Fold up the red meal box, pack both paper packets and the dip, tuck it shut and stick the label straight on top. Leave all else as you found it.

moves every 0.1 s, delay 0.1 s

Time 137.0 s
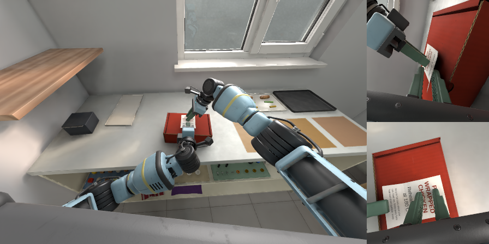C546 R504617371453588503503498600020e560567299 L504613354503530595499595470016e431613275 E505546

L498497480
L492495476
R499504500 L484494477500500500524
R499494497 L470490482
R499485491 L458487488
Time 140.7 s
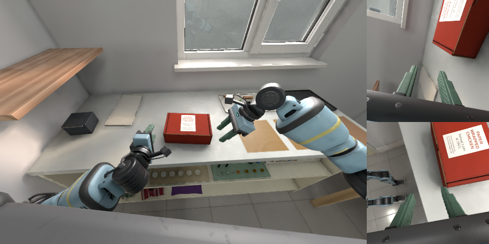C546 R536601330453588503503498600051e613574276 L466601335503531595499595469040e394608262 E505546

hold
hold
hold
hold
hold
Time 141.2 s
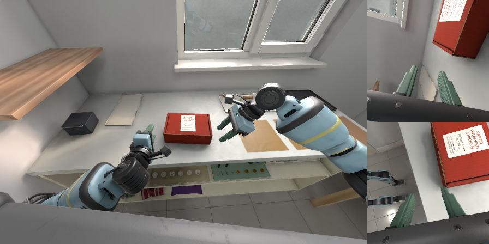C546 R536601331453588503503498600051e613574276 L466601335503531595499595469040e394608262 E505546

done
